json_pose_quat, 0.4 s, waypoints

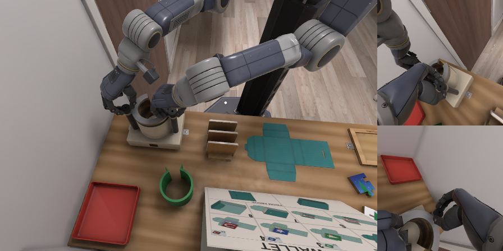R 615 -121 169, -1 0 -100, 96 -28 -1, 19, tips 17 30 124, 23 64 125, 6 65 124, -10 40 63, -21 39 57. L 519 -9 169, -1 0 -100, -22 98 0, 21, tips 15 -31 124, 22 -67 125, 4 -67 125, -13 -64 122, -27 -65 109. Base. Camera 704 263 640, -33 -37 -86, -72 69 -2
{"right": {"position": [0.615, -0.121, 0.169], "rotation": [0.002, -0.801, -0.599, 0.006], "gripper": 0.019, "thumb": [0.017, 0.030, 0.124], "index": [0.023, 0.064, 0.125], "middle": [0.006, 0.065, 0.124], "ring": [-0.010, 0.040, 0.063], "little": [-0.021, 0.039, 0.057]}, "left": {"position": [0.519, -0.009, 0.169], "rotation": [0.002, 0.110, -0.994, -0.001], "gripper": 0.021, "thumb": [0.015, -0.031, 0.124], "index": [0.022, -0.067, 0.125], "middle": [0.004, -0.067, 0.125], "ring": [-0.013, -0.064, 0.122], "little": [-0.027, -0.065, 0.109]}, "base": [0.000, 0.000, 0.000]}

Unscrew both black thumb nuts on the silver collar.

{"right": {"position": [0.614, -0.123, 0.170], "rotation": [0.002, -0.483, -0.876, 0.001], "gripper": 0.004, "thumb": [0.015, 0.044, 0.120], "index": [0.022, 0.058, 0.123], "middle": [0.006, 0.058, 0.122], "ring": [-0.010, 0.040, 0.059], "little": [-0.021, 0.040, 0.053]}, "left": {"position": [0.521, -0.013, 0.169], "rotation": [0.000, 0.476, -0.880, 0.000], "gripper": 0.006, "thumb": [0.017, -0.050, 0.117], "index": [0.020, -0.055, 0.122], "middle": [0.005, -0.060, 0.123], "ring": [-0.013, -0.061, 0.122], "little": [-0.027, -0.063, 0.109]}, "base": [0.000, 0.000, -0.001]}
